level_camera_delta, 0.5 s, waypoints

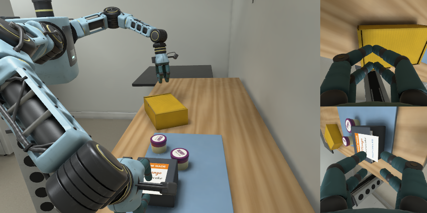R -65 325 357, 13 70 70, -13 71 -69, 23, tips 19 -20 131, 19 20 131, -19 20 131, -19 -20 131. L 0 309 1104, 6 98 -19, 27 -20 -94, 0, tips 19 4 131, 19 -9 131, -19 -6 131, -19 6 131. Base. Camera 474, -2 38 92, 100 6 0

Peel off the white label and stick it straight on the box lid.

R505549525500500500501t500500500i500500500m500500500r500500500 L500500499t500498499i500504498m500504498r500496498 B500500500
